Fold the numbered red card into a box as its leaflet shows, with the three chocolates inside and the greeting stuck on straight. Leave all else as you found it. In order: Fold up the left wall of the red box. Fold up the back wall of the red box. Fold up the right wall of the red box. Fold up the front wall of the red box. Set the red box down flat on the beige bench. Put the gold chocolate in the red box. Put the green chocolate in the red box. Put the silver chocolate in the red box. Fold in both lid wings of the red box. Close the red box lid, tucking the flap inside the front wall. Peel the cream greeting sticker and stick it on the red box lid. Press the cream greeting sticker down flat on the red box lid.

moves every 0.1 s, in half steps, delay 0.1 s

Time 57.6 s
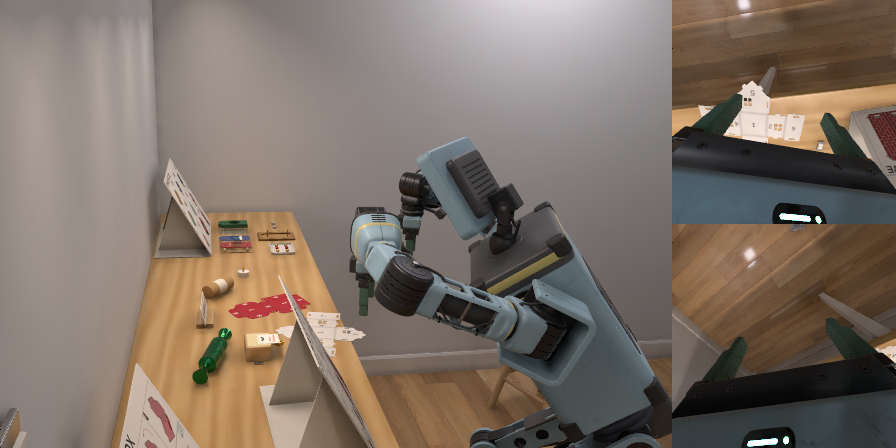C516 R557671742500600500483500402110e608638795 L520672651500600500482499402110e533630577

hold
B503498501
B512492503
B523484505
B534478507
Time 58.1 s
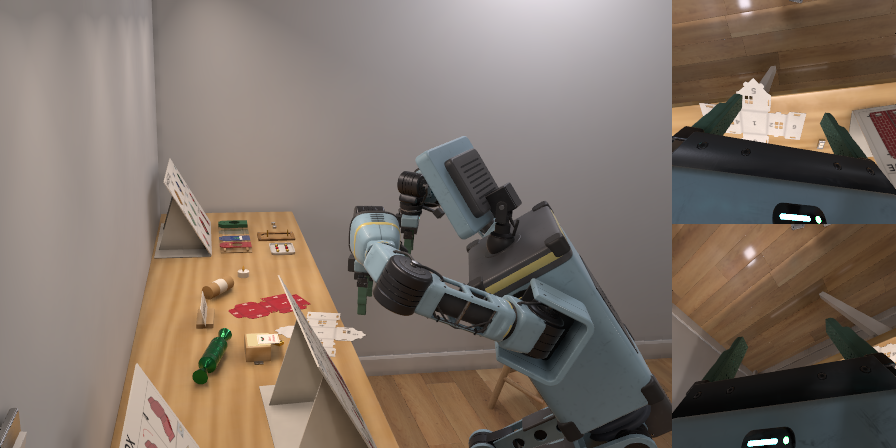C516 R554671744500600500483500401110e606638797 L518671653499600500483500401110e532630578

B542473508
B546469510
B547468510
B546470510
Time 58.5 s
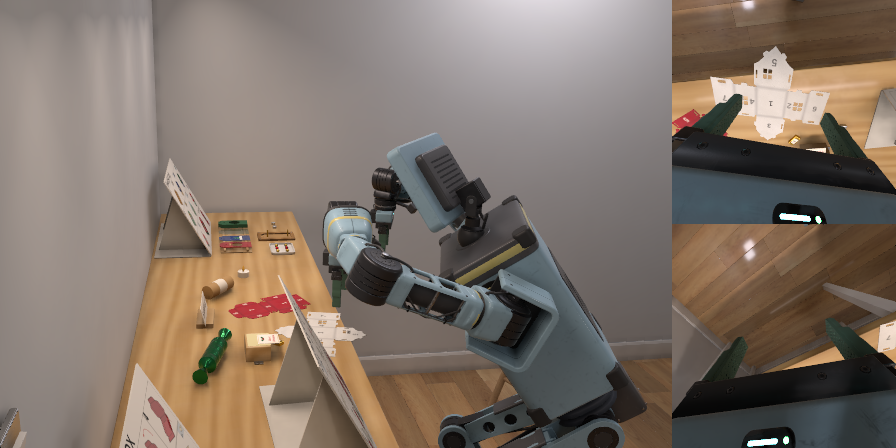C516 R535671757500600500486500401110e587638810 L501672665500600500486500401110e519630589

B541474509
B533478507
B523485505
B511492503
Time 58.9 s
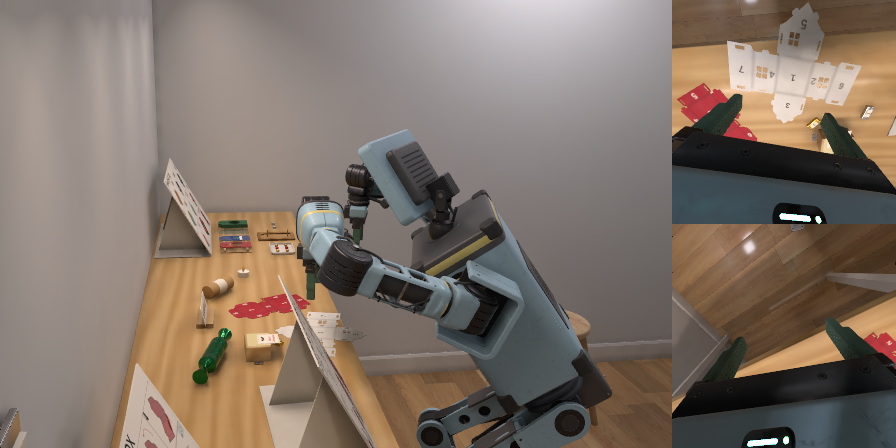C516 R517672770501600500488500401110e565638825 L485672677500600499488499401110e503630603

hold
hold
hold
hold
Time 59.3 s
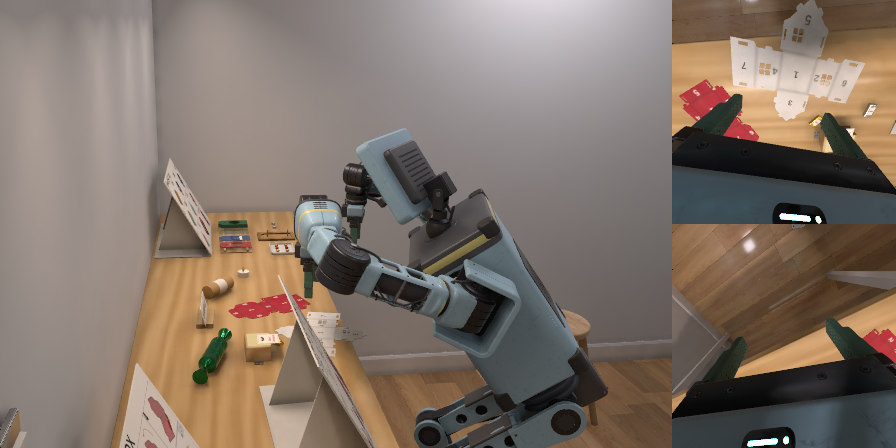C516 R517671769500600500489500401110e564638825 L486672676500600500488500401110e503630603

hold
hold
R499500498
R489504486500506500500 L499500498500494500500
R478508469500512500490 L496502498502484499492
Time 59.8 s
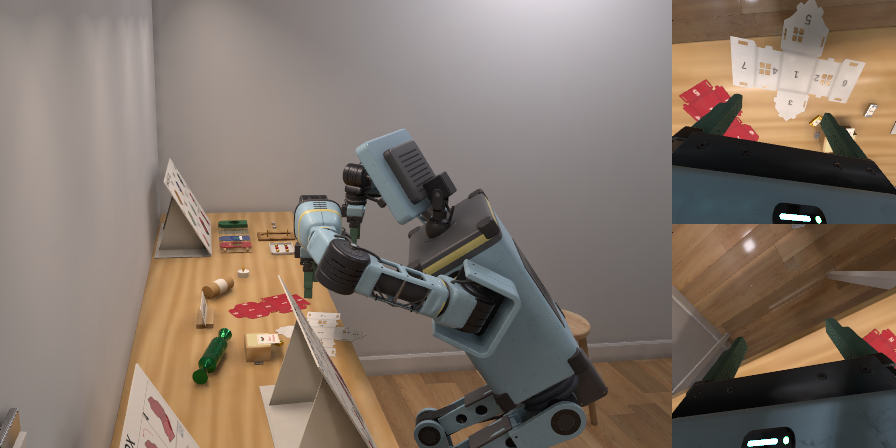C516 R516671769500600500488500401110e563638825 L485672676500600499489499401110e503630603

R461512444500522500500 L492502496504472499500
R444516424500530500500 L489502493504462499490
R431520404500538500500e411470433 L485504491505450496500
R420524390500544500500e404468415 L484504490506438495492
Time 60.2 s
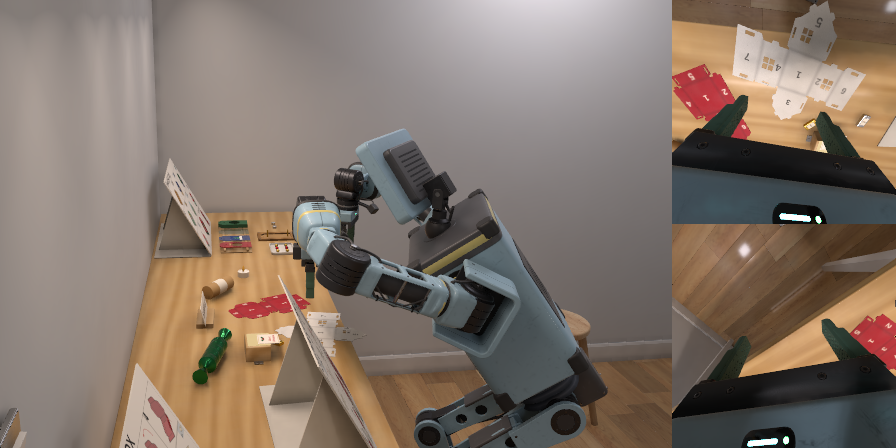C516 R506675756501600500470500405100e547633815 L483672675501600502513502401095e503630601

R412526381500546503500e402476400 L483504488506428495500
R410528378500548503500e407486390 L481504489508422494493
R411526379498548501500e416492383 L477506488508416491500
R416524385498546501500e431496381 L476506486508410488492
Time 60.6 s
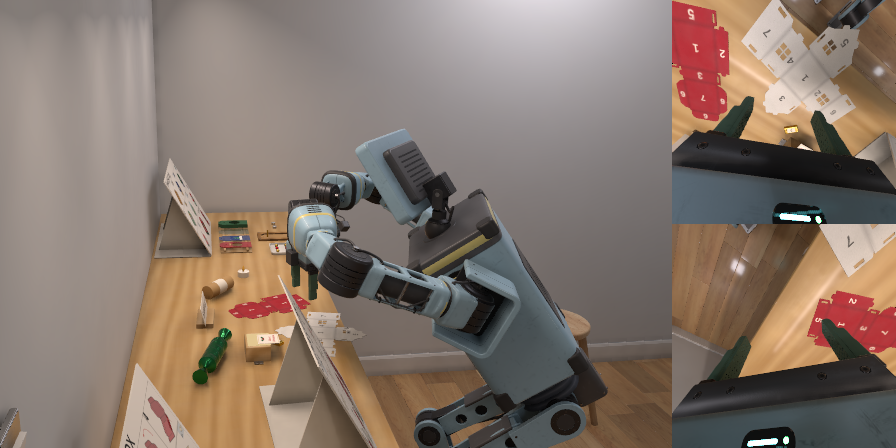C516 R490680733501600500442501418100e531630797 L480673673502600507558505418080e504630598

R426524398500540503500 L476506486509406485500e511494481
R437520412500534503500 L476504486507404484492
R454512437500526503500 L477504488506404482500
R469508461500516503500 L476506486505406481492
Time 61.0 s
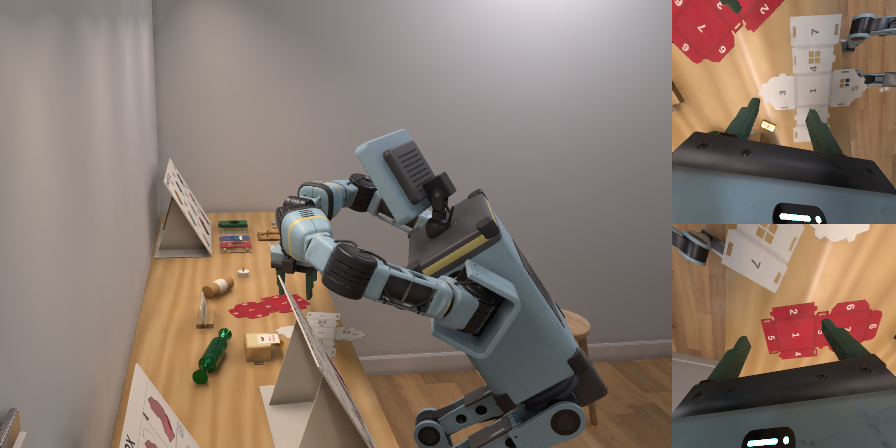C516 R472685709501600501419501442100e517631769 L474674670505598517599498485064e507629593

R483504483498508501500 L476506486505408478500e509496485
L477506488504410476493e508494488
L480506488504414476500e502512486
L480504488504420476492e500518484
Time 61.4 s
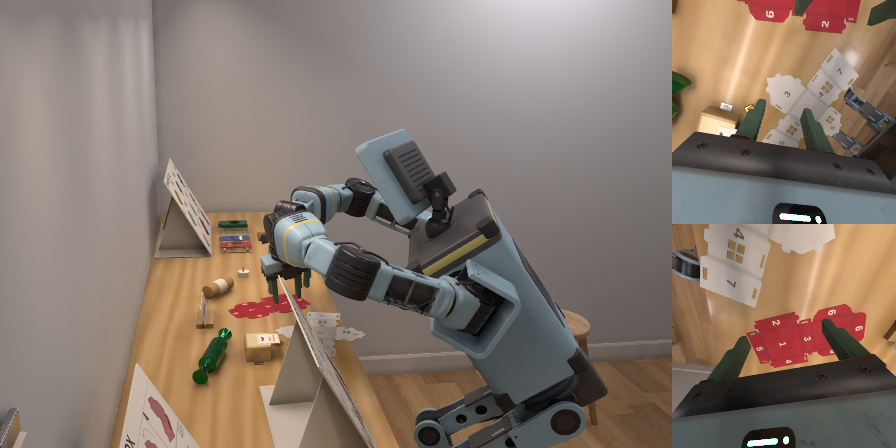C516 R469686706501600500416501446100e516631766 L469675667507597524588483544049e508629591

L480504488502428478500
R500498500 L482504491502436480492
L487504493502448483500
L489502493500458484493
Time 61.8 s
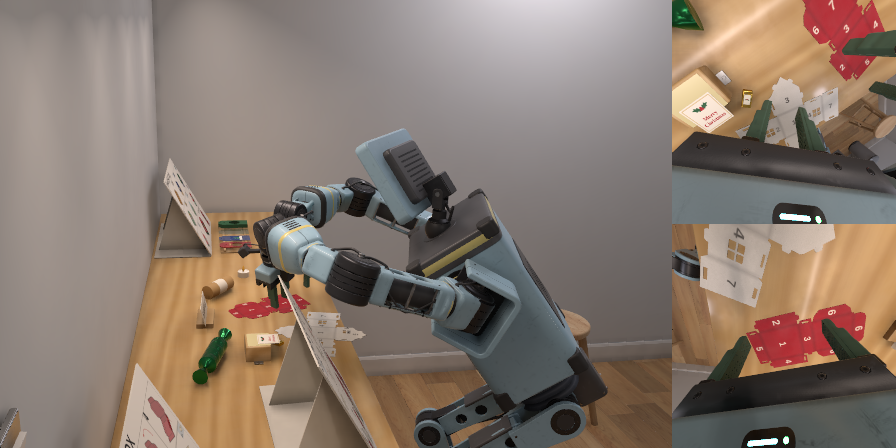C516 R469686706500600500416500446100e516631766 L465676665508595531544469585033e508631588

L493502495501470489500
L496502498501482494492
L497500500500492497500
hold
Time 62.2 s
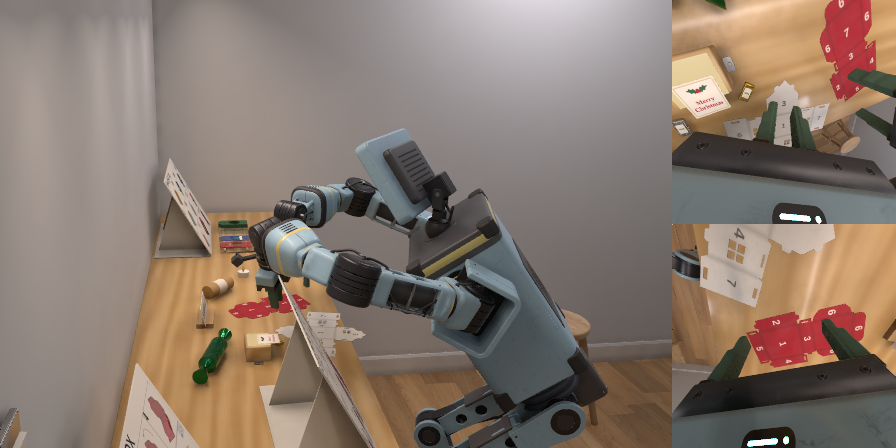C516 R469686706500600500416500446100e516631766 L463677664508594533524466591018e508631588

L500500500
hold
hold
R512524511500498500500
R519548521
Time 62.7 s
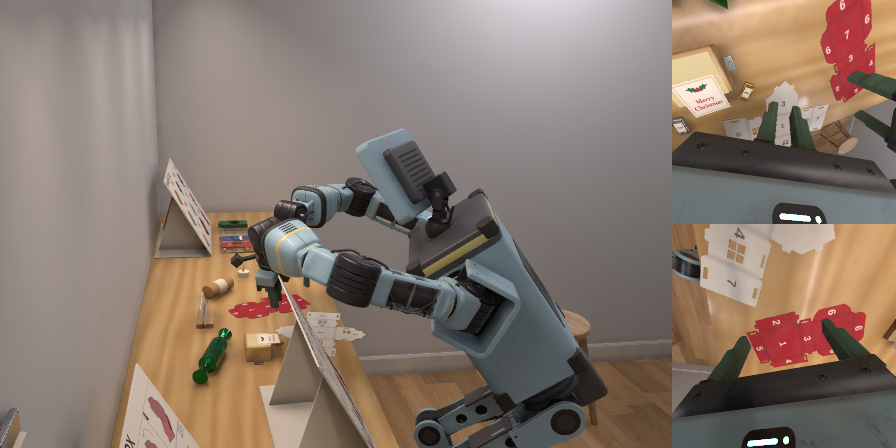C516 R470688706500600500416500446100e516632768 L463677664508594533523466591018e508631588

R512564518500498500500
R503564507
R500552500
R499534498
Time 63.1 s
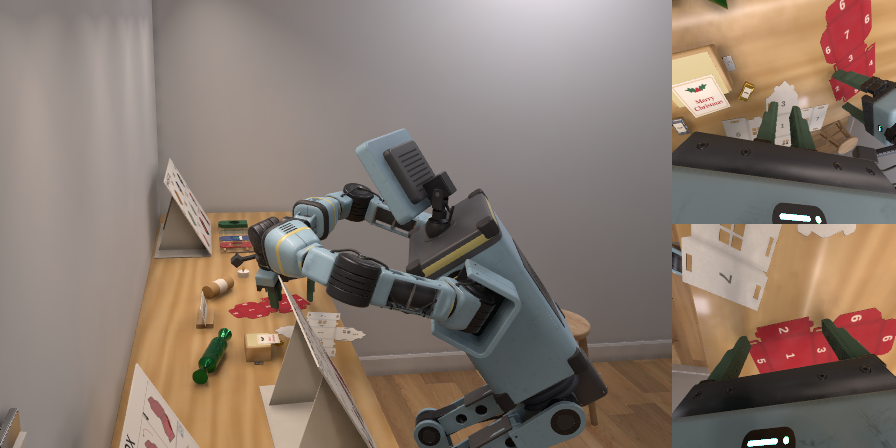C516 R472700709500600500417500445100e515637772 L463677664508594533523466591018e508631588

R500520500
R500514500
hold
R500514500500500500493
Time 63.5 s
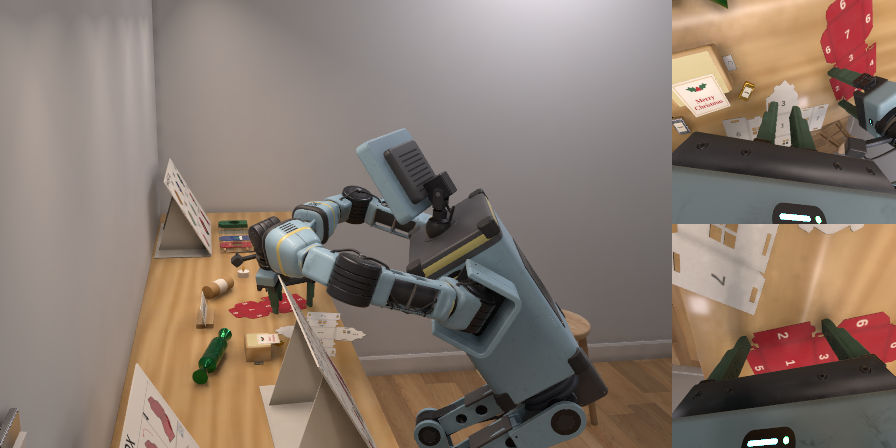C516 R472702709500600500417500445100e515639772 L464677664508594533523466591018e508631588

hold
hold
hold
R500514500497500500493
hold
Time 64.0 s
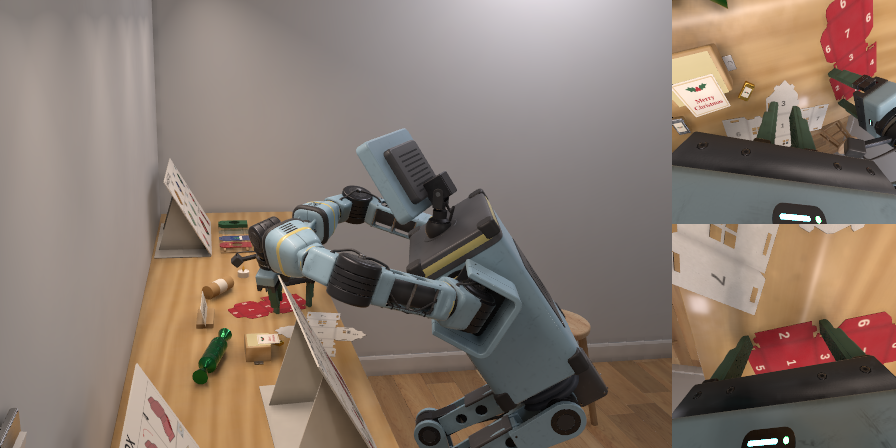C516 R472702709500600501417500445094e515639771 L464677664508594533523466591018e508631588

R500514500497500500490
R500510500
R500504500
R500496500500500500500
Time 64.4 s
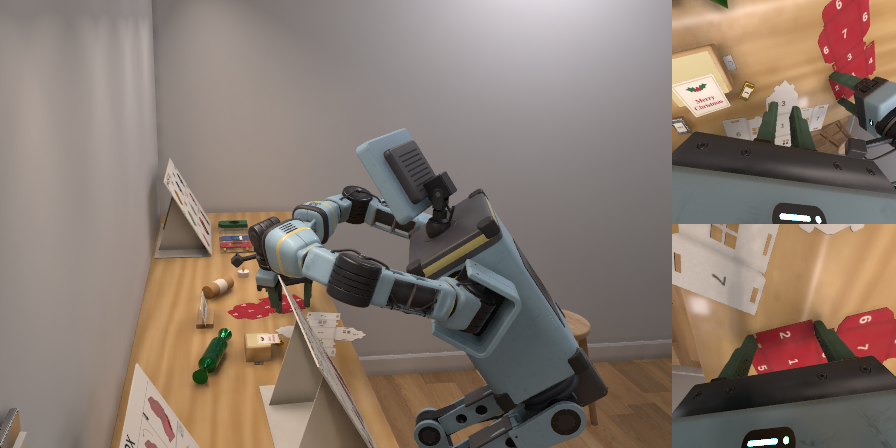C516 R472702709500600500416500445080e515639772 L463677664508594533523466591018e508631588

R499490498500502500500
R494488499498518501500
R490490500498534501500e503484495
R483494501500552500500
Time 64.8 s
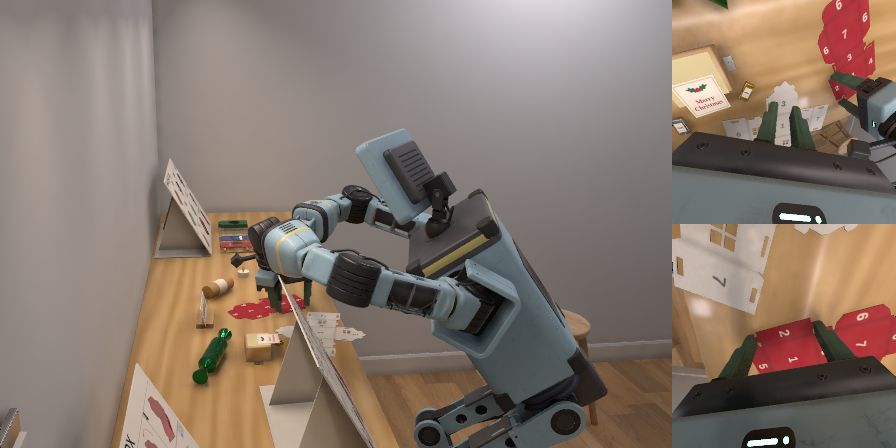C516 R471700709500600500412500453079e515637771 L463677664508594533523466591018e508631588

R480494501500562500500
R478492505496566501500
R476488509488566502500
R480484513481556502500
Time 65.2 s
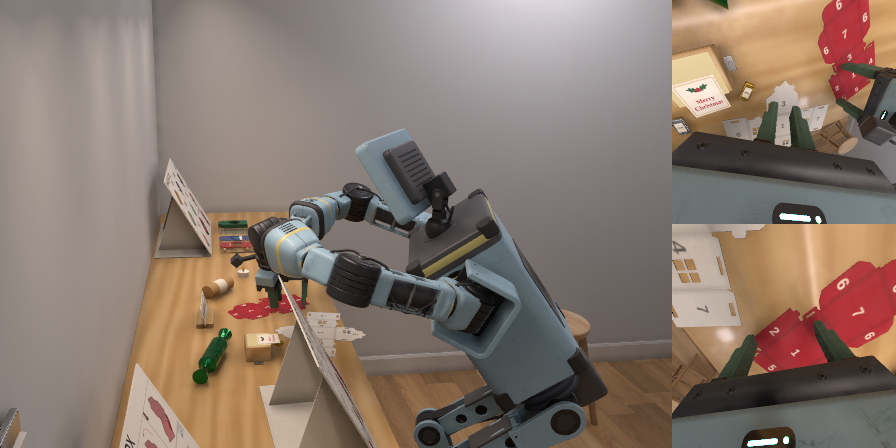C516 R467699709500600498400500498079e515636771 L463677664508594533523466591018e508631588

R486480514477544503500
R493472513470524504500
R500466510465506508500
R504462512462500510500
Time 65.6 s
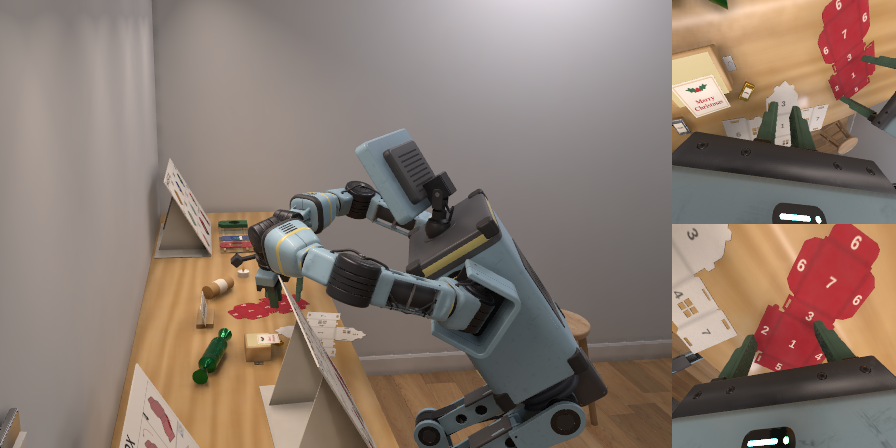C516 R464694712495598479403500525079e519637783 L463677664508594533523466591018e508631588

R504460515458500511500 L501500504
R504462517459498510500e535526572 L500502523504500499500
R505464519461498508500e537526565 L500504548510500497500
R503468520461500508500 L501506581515500496500
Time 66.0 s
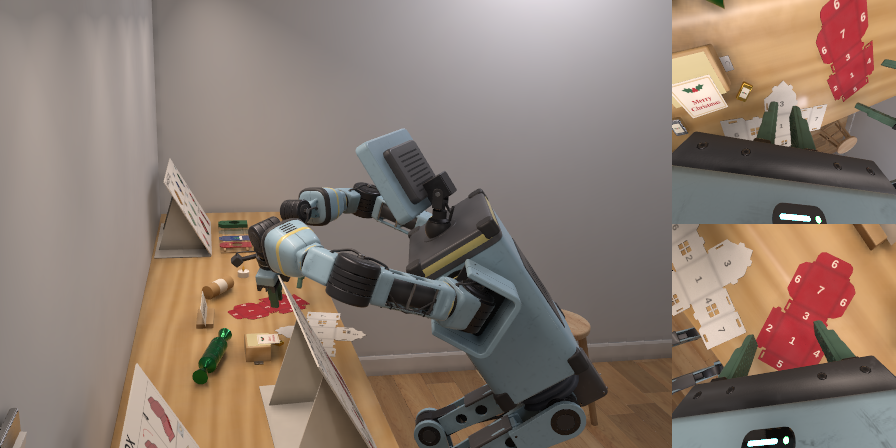C516 R465685715487586451403500525079e527642799 L463677668509593535523463590018e507632590

R506472523461500508500 L504510607519500495500e473514553
R508468529458498511500 L502504621523500494500e472514561
R509470534456498512500 L503506616523498494500e472520561
R508474532461500508500 L503506593519498495500
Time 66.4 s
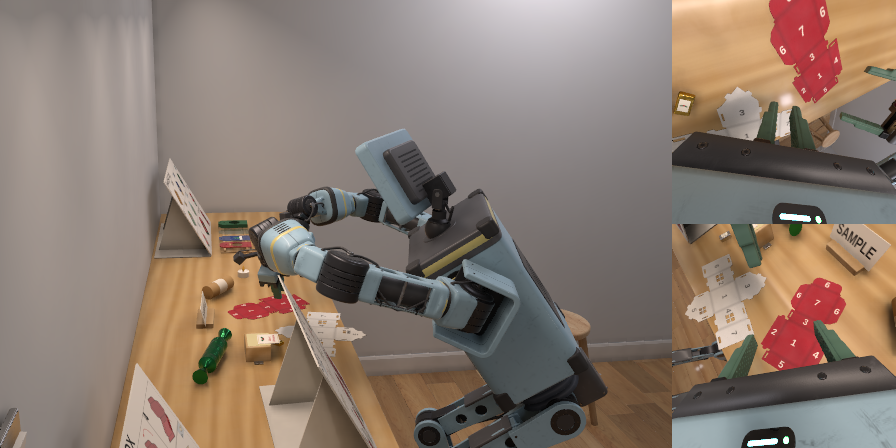C516 R467679720482569430403500524079e534650809 L464678687512588547522452585018e502634600

R504480525469500507500 L502504563513500497500
R503492513483500504500 L501502530507500499500
hold
hold
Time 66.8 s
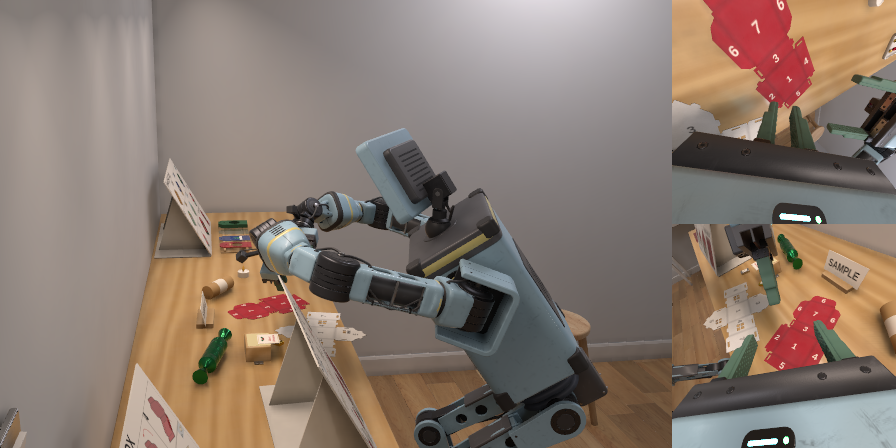C516 R468675726479550416403500525079e541658816 L464679702514582555520443580018e499637608

hold
R500500500
hold
hold
R501504494508496504500 L501500469496500501500
